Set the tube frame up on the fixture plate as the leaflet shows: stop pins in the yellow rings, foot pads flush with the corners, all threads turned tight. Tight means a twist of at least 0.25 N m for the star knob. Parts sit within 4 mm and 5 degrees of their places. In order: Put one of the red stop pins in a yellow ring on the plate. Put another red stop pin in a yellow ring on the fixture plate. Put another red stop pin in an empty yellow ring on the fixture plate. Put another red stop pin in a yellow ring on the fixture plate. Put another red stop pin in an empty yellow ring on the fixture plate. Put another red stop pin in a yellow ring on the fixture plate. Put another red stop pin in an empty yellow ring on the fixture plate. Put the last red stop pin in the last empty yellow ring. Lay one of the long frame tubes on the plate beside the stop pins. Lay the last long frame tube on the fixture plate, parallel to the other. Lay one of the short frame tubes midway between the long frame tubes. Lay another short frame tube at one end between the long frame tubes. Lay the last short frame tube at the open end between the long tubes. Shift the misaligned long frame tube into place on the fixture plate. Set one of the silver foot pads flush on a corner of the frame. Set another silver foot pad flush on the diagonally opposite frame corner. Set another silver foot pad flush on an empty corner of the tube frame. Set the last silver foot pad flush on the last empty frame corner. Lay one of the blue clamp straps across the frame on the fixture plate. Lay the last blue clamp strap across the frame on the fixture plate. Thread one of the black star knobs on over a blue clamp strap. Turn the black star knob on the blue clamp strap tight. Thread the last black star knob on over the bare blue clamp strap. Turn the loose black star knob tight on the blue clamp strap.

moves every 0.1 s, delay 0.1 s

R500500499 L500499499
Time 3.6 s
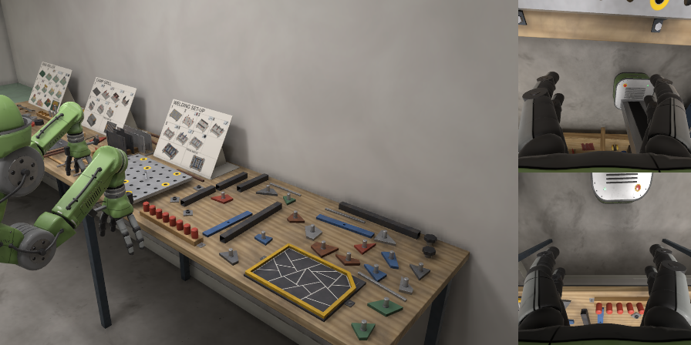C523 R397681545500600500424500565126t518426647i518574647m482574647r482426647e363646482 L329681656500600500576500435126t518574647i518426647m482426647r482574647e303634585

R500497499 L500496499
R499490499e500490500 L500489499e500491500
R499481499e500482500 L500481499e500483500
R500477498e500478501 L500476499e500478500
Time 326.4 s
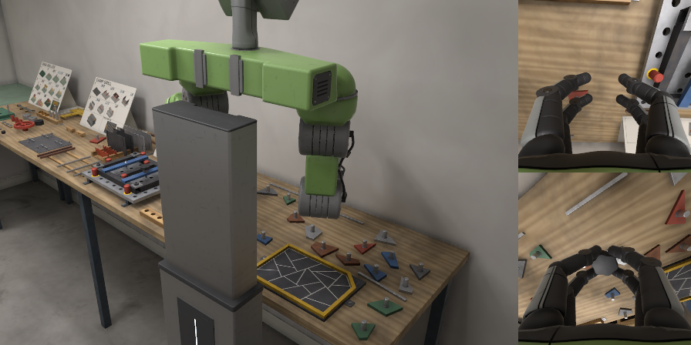C523 R553675623501600500551499414008t519489645i518513645m482518646r482483646e542624548 L425674661500600499424500566039t518527646i518472646m482473646r482527646e452630592

R450498522500454501500i501475487m501469484r501531484
R450499522501453501500t498516493i501475488m501469485r501531484
R450499522501453501500i501475488m501469485r501531484
R450499522501453501500i501475487m501469484r501531484e478490524
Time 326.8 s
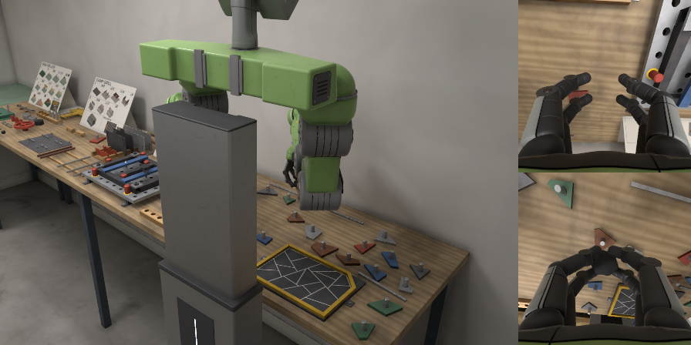C523 R531675633500600499594499467008t519489645i518513645m482518646r482483646e534619557 L425674661500600499424500566039t518527646i518472646m482473646r482527646e452630591

R451498522501454500500i501476488m501469485r501531485e477492525 Le499500501
R457498519501459500500t499515492i501477488m501470485r501530485
R466497515501469501500t499515493i502478489m502471486r501529486
R480499508501481501500t499514493i502479489m502472486r502528486
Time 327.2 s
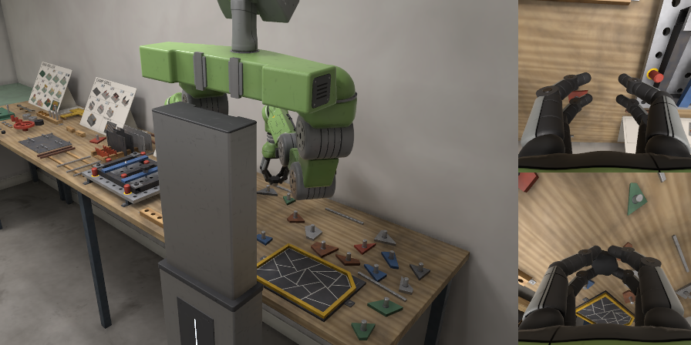C523 R510675642501600499595499530008t519488645i518513645m482518646r482483646e525614567 L425674661500600499424500566039t518527646i518472646m482473646r482527646e452630591

R493499503501492501500i502479489m502472486r502528486
R500499499501498501500i502479489m502472486r502528486
Ri502479489m502472486r502529486
Ri502478489m502471486r502529485
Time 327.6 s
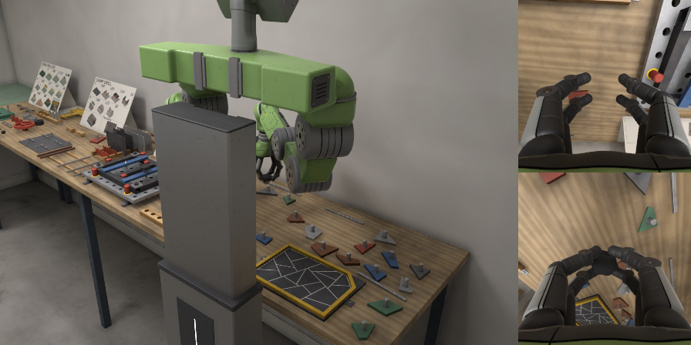C523 R507675644500600500591500542008t519488645i518513645m482518646r482483646e524613568 L425674661500600499424500566039t518527646i518472646m482473646r482527646e452630591

Ri502478489m502471486r502529485
Ri502478489m502471486r502529485
Ri502478489m502471486r502529485 B499502500
Ri502478489m502471486r502529485 B499506500
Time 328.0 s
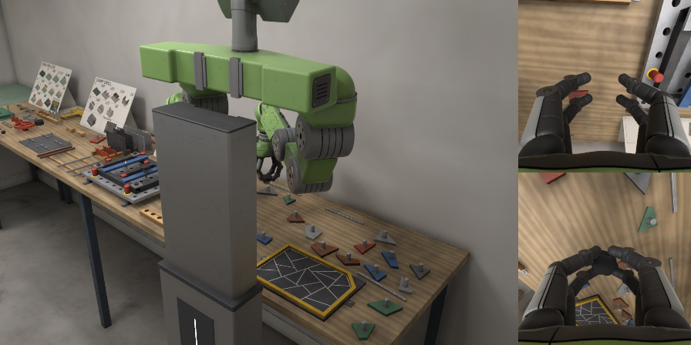C523 R507675644500600500591500541008t519488645i518513645m482518646r482483646e523613568 L425674661500600499424500566039t518527646i518472646m482473646r482527646e452630591

Ri502478489m502471486r502529485 B498511500
Ri502478489m502471486r502529485 B496515500
Ri502478489m502471486r502529485 B495520500
Ri502478489m502471486r502529485 B494524500
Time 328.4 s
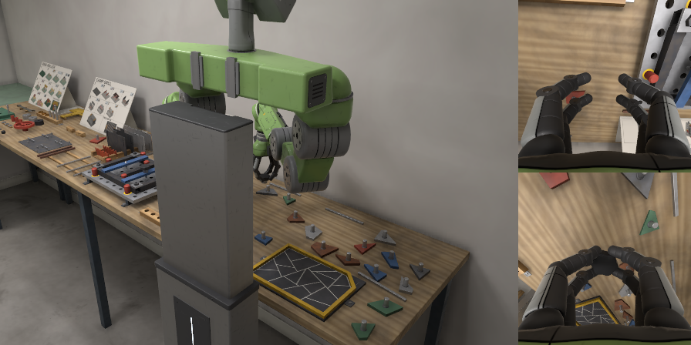C523 R503675646500600500591500541008t519488645i518513645m482518646r482483646e518613571 L420674663500600499424500566039t518527646i518472646m482473646r482527646e446630594

Ri502478489m502471486r502529485 B494528500
R500499499i502478489m502471486r502529485 B493532500
Ri502479489m502471486r502529485 B492536500
Ri502479489m502471486r502529485 B490539500
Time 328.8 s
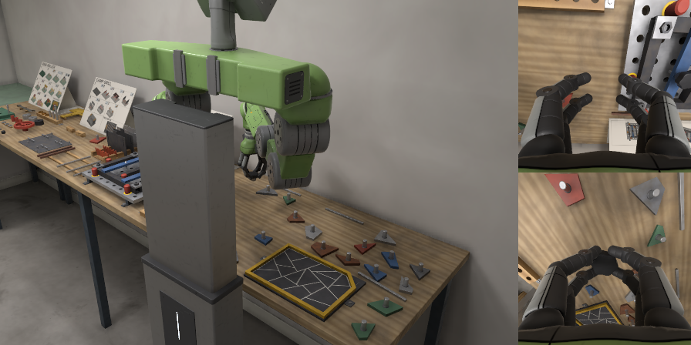C523 R491675652500600500591500541008t519488645i518513645m482518646r482483646e505613577 L408674669500600500424500566039t518527646i518472646m482473646r482527646e434630601

Ri502478489m502471486r502529485 B490542500
Ri502478489m502471486r502529485 B489545501
Ri502478490m502471486r502529486 B489548501
Ri502478490m502471486r502529486 B488550500
